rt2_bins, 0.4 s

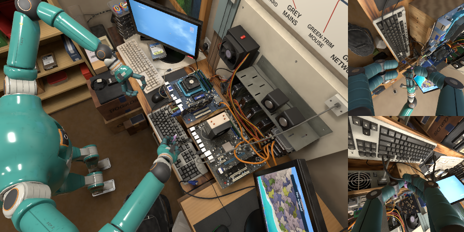R 618 -169 956, 39 58 -72, -58 76 29, 0, tips 0 -12 145, 12 1 146, -12 9 147. L 554 107 1002, 43 -64 -63, 81 -4 59, 30, tips 0 24 130, 12 -23 131, -12 -23 131. Base. Camera 530 -395 1776, 16 38 -91, 94 -34 2

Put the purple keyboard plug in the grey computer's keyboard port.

0 152 136 132 150 187 74 255 128 128 128 128 128 128 128 128 128 128 128 128 128 128 128 195 128 128 128 128 128 128 128 128 128 128 128 128
